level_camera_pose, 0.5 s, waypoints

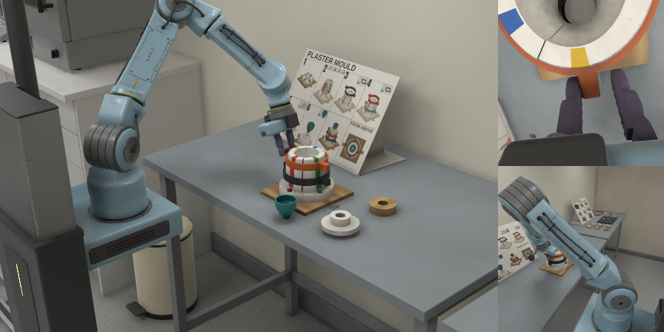R 87 751 1797, 21 94 -27, -78 -1 -63, 27. Base. Camera 1714, -2 41 91, 100 4 0
R522688699521594473422499437027 B500500500

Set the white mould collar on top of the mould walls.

R523677698521594474423499436067
